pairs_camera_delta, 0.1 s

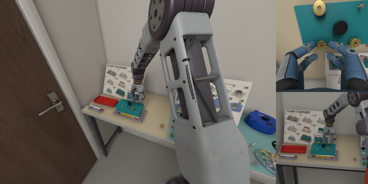R -1 61 717, 0 84 54, -91 -22 34, 30, tips 19 -23 147, 18 23 147, -18 21 146, -18 -21 146. Base. Head -18 33. Camera 541, 0 -84 -54

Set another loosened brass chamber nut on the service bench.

position x=+7 y=+3 z=-5 rotation rx=+0.0 ry=+24.8 rz=+16.0 grip=+1 thumb thumb_x=+0 thumb_y=+0 thumb_z=+0 index index_x=+0 index_y=+0 index_z=+0 middle middle_x=+0 middle_y=+2 middle_z=+0 ring ring_x=+0 ring_y=-2 ring_z=+1 | base forward=+0 left=+0 turn_left=+0.0 | head pan=+0.1 tilt=+0.0
